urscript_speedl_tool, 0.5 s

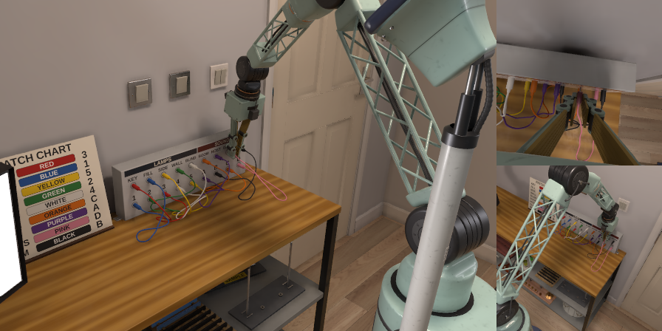R -27 714 1633, -16 97 16, 71 0 71, 12. Camera 849, 2 43 90, 100 -4 0

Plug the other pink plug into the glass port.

speedl(in_tool([0.021, 0.000, 0.006, 0.00, 0.00, 0.00]), a=5)
rq_move(255)
